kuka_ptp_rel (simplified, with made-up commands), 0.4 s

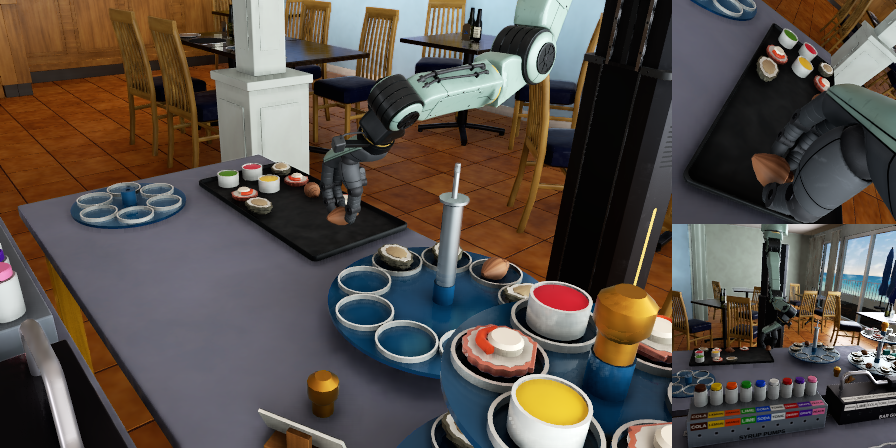R joints -23 19 70 -37 -96 99, 594 83 77, 0 0 -100, 21 -98 0, 28, tips 20 32 149, 31 80 150, 8 77 150, -13 51 67. Torso joints 826. Base. Camera 903 1034 517, -27 -86 -43, -96 29 1

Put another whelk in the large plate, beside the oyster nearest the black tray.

PTP_REL {A1 -2.20, A2 -3.25, A3 6.11, A4 0.00, A5 6.37, A6 -13.44}
GRIP(12.6)
